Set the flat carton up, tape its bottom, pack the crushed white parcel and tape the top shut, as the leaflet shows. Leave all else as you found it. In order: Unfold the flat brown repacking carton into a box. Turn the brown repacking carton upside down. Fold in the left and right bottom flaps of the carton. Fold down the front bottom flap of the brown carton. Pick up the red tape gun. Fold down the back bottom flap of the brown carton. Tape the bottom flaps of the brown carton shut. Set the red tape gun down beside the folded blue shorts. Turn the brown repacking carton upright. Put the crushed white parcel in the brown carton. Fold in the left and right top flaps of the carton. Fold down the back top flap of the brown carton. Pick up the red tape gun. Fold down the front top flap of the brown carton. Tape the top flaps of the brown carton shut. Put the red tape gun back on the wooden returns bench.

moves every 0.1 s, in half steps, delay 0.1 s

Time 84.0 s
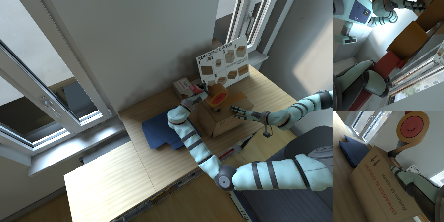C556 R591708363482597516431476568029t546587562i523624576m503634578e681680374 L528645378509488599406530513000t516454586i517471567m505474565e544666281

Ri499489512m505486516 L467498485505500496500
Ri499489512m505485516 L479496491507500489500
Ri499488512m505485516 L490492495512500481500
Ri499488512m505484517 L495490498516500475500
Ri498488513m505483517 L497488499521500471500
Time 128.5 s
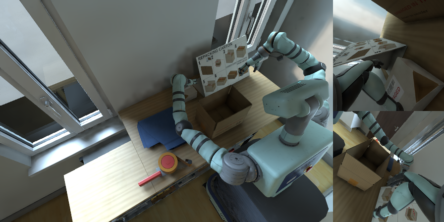C556 R607683430500600500403500476070t513498604i518581606m503581605e689675418 L520725444482592535410500456080t513531589i518390590m503390591e511700349

hold
hold
hold
L497502499
L495506504
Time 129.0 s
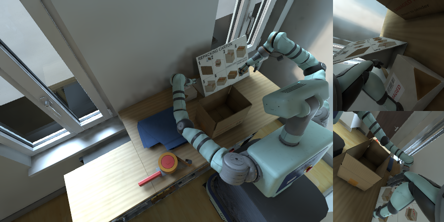C556 R607683430500600500403500476070t513498604i518581606m503581605e689675418 L519726445482592536410500455080t513531589i518390590m503390591e513699351

L495512508
L495518510
L496520508
L497520503
L500516500
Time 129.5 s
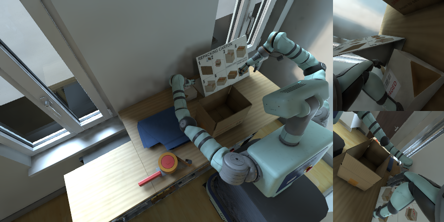C556 R607683430500600500403500476070t513498604i518581606m503581605e689675418 L518731449482592536410500455080t513531589i518390590m503390591e516699353

L500508496
L500502494
hold
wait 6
Lt500495504i500506504m500505504
hold
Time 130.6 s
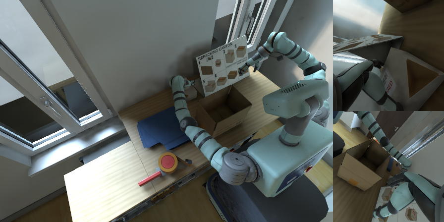C556 R607683430500600500403500476070t513498604i518581606m503581605e689675418 L518734449482592536411500455080t513531589i518390590m503390591e517699354

Li500506504m500505504
Lt500498502i500504503m500505504
Li500503503m500505504
Lt500498502i500503503m500505504
Lt499497502i500504503m500505503
